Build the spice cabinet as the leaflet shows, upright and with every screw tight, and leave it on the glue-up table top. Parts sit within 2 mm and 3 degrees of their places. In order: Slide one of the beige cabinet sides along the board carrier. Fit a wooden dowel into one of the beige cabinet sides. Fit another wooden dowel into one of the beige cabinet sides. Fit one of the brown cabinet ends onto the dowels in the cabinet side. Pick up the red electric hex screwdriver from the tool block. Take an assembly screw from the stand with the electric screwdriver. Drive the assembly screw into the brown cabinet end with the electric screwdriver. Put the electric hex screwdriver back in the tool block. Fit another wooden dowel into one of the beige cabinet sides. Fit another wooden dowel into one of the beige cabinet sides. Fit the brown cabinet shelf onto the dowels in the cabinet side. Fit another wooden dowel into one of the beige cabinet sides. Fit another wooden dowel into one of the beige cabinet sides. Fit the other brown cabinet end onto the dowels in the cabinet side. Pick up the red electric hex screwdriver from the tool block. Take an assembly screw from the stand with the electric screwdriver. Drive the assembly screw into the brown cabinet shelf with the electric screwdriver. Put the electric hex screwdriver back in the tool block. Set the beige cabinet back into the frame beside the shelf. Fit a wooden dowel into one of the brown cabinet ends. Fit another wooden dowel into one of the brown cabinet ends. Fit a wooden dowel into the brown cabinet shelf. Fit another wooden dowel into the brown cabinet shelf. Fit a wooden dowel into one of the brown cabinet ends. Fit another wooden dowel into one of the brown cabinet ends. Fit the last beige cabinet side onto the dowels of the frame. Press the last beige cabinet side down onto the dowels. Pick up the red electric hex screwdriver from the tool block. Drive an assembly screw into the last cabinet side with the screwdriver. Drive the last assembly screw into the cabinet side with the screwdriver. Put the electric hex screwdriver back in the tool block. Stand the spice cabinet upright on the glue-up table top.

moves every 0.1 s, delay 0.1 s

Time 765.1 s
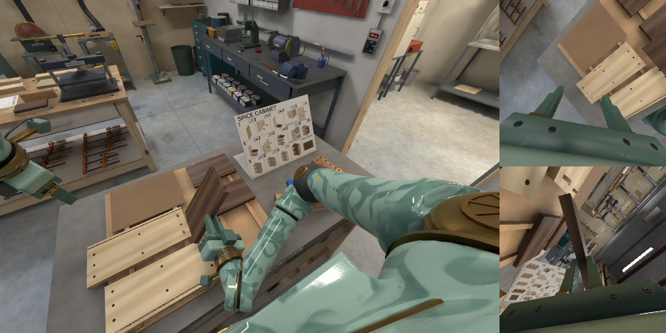C545 R465626326454510588422447466016e532583324 L393590322484596523593523470055e381544243 E470545

R458490505520495476500e463488493 L544505522496475491500
R460500504520496477500e464493487 L544505522495475492500
R468509503516498481500e470500484 L544506522495475492500
R477511503511499487500e480505485 L544505522496475492500
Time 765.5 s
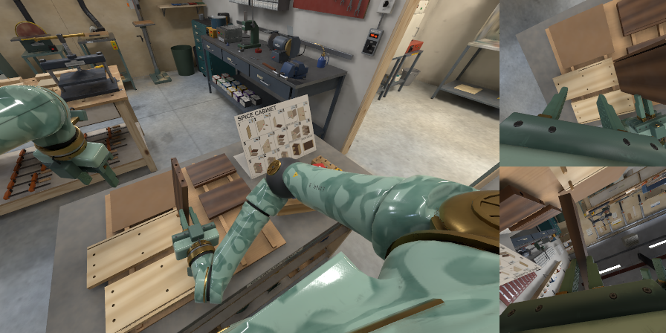C545 R448623328451502587414489451016e517579319 L411593332490599511599510506055e394541260 E470545

R488508501506499493500 L545505523495474492500
L543504522495475493500
L536504518496480495500
R502500499501500501500 L525503512497486497500
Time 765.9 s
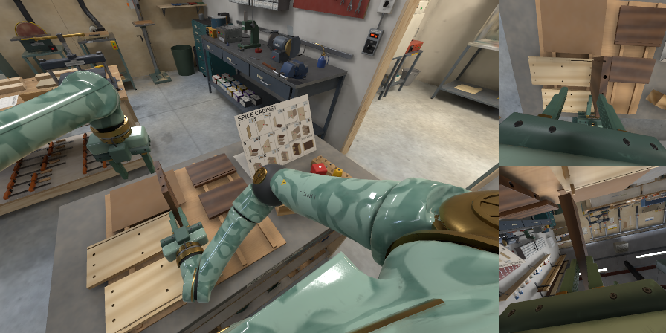C545 R443626329450500587413500450016e514580317 L430595341498600502591501541055e412540272 E470545

L513501506499493498500
hold
hold
L500500499500500500500
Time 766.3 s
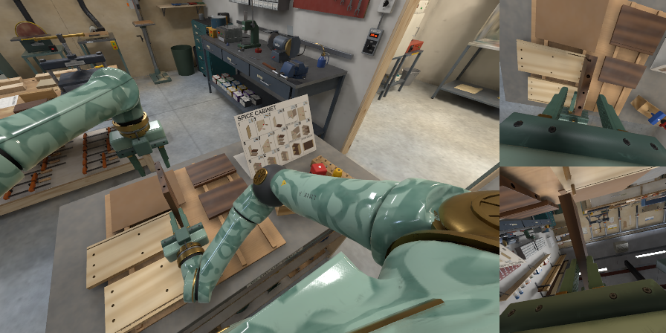C545 R443626329450500587413500450016e515580317 L434596344500600500587500550055e416540274 E470545

hold
hold
L500499499
hold
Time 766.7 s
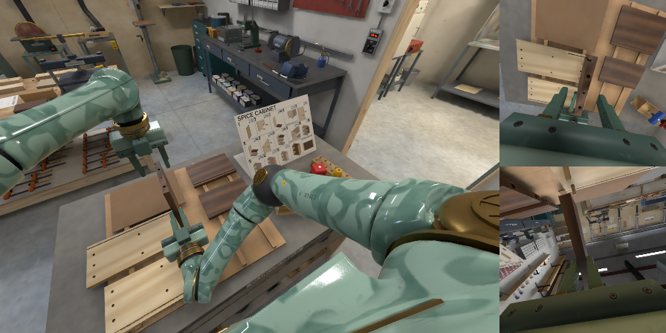C545 R443627329450500587413500450016e514580317 L434596344500600499587500550055e416540274 E470545

hold
hold
L500504503
L499510506
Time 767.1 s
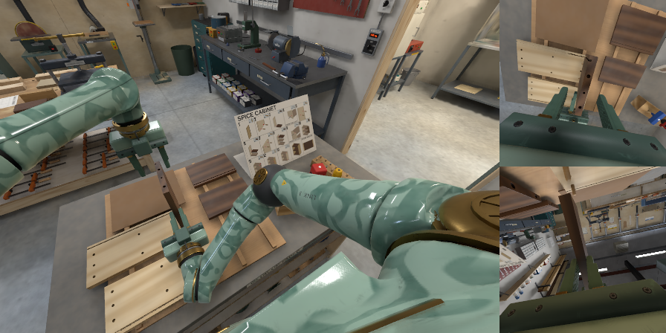C545 R443627329450500587413500450016e515580317 L434596344500600499587500550055e416540274 E470545

L500516507499501499500
L499520507
R500498500502500501500 L500523504499501500500
L500523501
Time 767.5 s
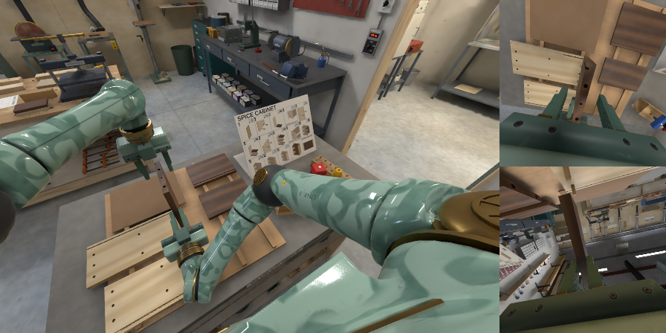C545 R443626329450499587413500450016e515580317 L434605347501600498587500549055e424546277 E470545

R500499499 L501519499
L501513499
L500506499
hold
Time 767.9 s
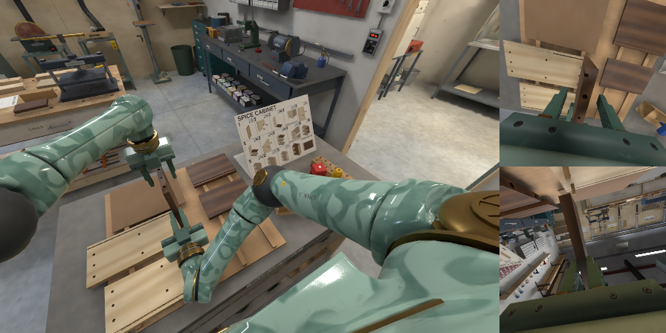C545 R443627329450499587413500450016e514580317 L434611347501600497587500549055e425549277 E470545

hold
hold
L500500499500500500460
L500500500500500500460
L501500500500500500463
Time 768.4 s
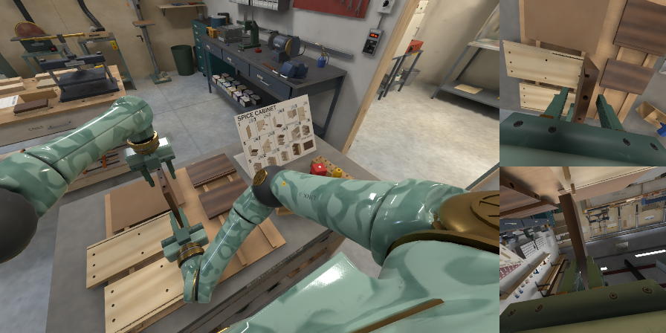C545 R443627329450499587413500450016e514580317 L434611347501600498587500549022e425549277 E470545

L501499499
L501499499
hold
R500499500500500500535
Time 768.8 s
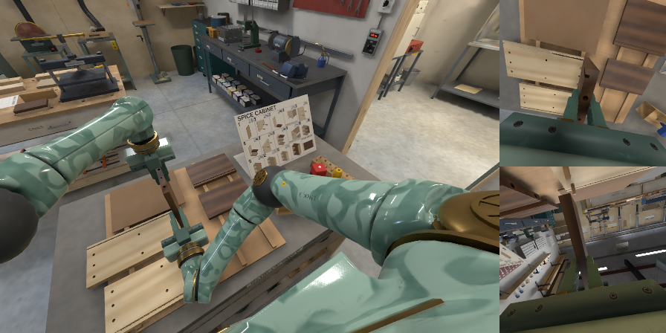C545 R443627329450499587413500450016e514580317 L434611347501600498587500549016e425549277 E470545

hold
hold
hold
hold
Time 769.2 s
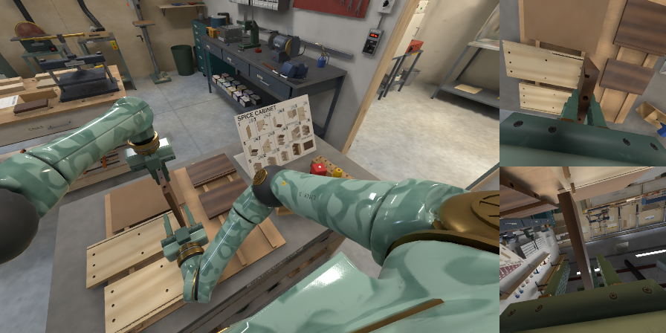C545 R443626329450499587413500450051e514580317 L434611347501600498587500549016e425549277 E470545

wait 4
L501497499
hold
hold
L500499500
hold
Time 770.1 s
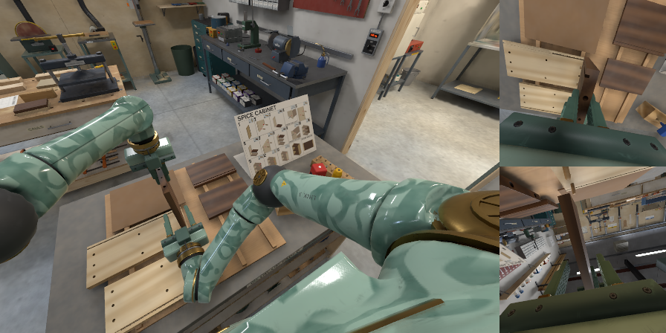C545 R443626329450499587413500450051e514580317 L434611347501600498587500549016e425549277 E470545

hold
hold
hold
L499500496501499500500
L499502492
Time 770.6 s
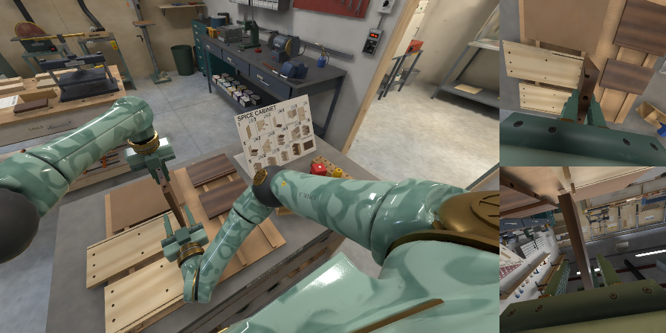C545 R443626329450499587413500450051e514580317 L434611347501600498587500549016e425549277 E470545

L498503489501499501500
L498503490
L499501494500499500500
hold
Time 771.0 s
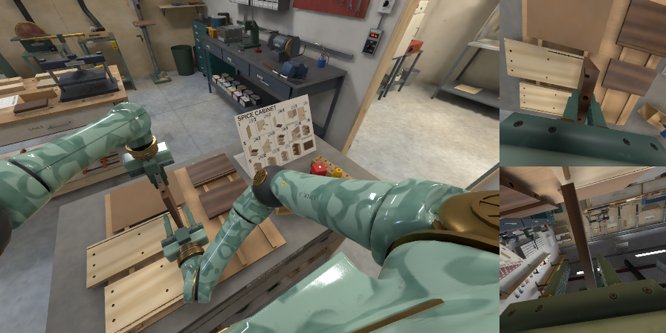C545 R443626329450499587413500450051e515580317 L433613344500600500586501550016e417550274 E470545

hold
hold
hold
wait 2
R500500500 L501500500
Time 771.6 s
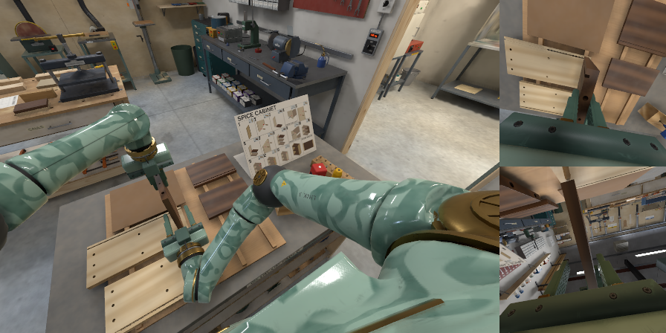C545 R443626329450499587413500450051e514580317 L433613343500600499586500551016e417550274 E470545

R499502500 L501502500
R498503501e501503498 L501504499
R497504501e502504498 L500505499
R497504502499499500500e502503498 L500505499
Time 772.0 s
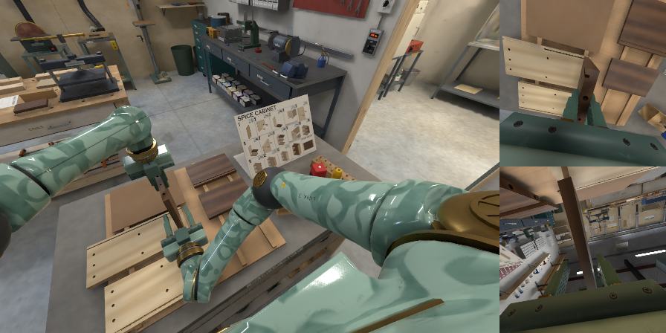C545 R443628330450499587413500450051e514581316 L433615343500600499586500551016e417551274 E470545

R497503501 L500504500
R498503502 L501504500
R498504501 L501505499
R498504502 L501506499
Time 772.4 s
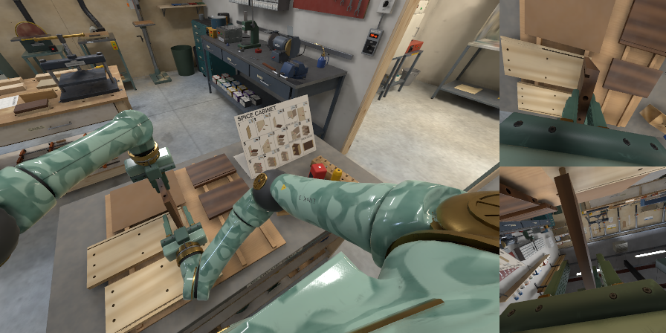C545 R441630331449499586414500449051e514582315 L433617344499600499586501551016e419552274 E470545

R497504502e501504498 L500508499
R497504502e502505498 L500510499
R498504502e502504498 L500511499
R497504503500499500500e500502498 L501513499
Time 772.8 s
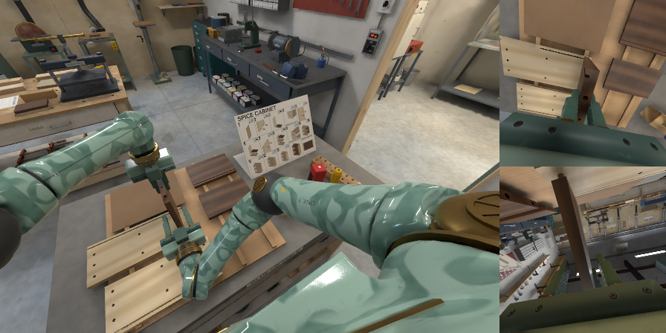C545 R440631332450500586414500450051e514584314 L433617344500600499586501551016e419553274 E470545

R497504503 L501515499
R497504503 L501517499
R500500501 L500500501500500500500
L500499500
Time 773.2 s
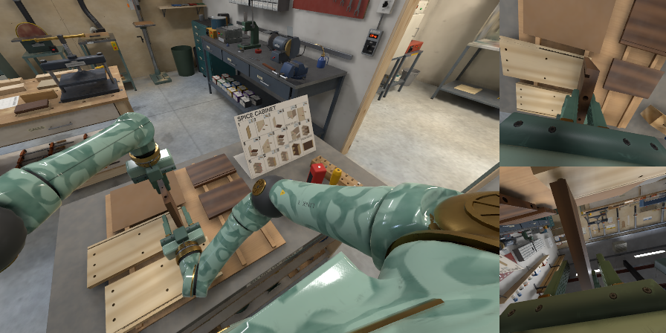C545 R439633332449499586414500449051e514584313 L433618344500600499586501551016e419553275 E470545

R500498500
hold
L500499498
hold
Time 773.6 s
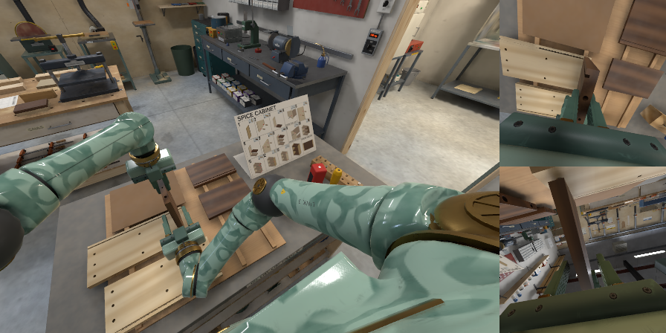C545 R439632332449500586414500449051e514584313 L433618344500600499586500550016e419553274 E470545

hold
R497500505 L500499498500500500500
R492499512
R489499517e497498499
